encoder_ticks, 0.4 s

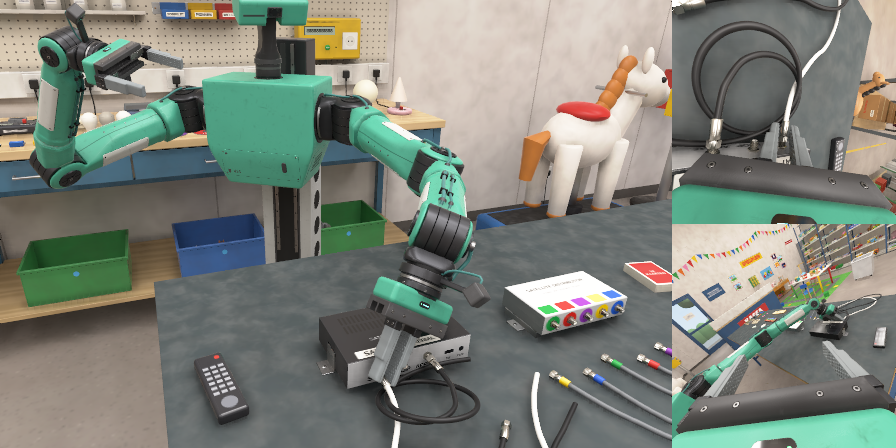R joints 74 26 -33 101 -72 66 1, 564 -12 377, 4 98 -19, 95 -10 -31, 110. L joints 82 41 -70 41 92 -63 35, 865 483 37, 54 -25 -81, 49 -69 54, 16. Torso joints 507. Camera 1405 549 492, -89 -23 -40, -25 97 1
2892,2348,1675,3196,1226,2795,2062,110,2982,2520,1253,2518,3097,1334,2444,16,507

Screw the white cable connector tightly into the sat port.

2893,2348,1675,3196,1226,2795,2063,110,3083,2396,1042,2439,2894,1210,2513,16,507
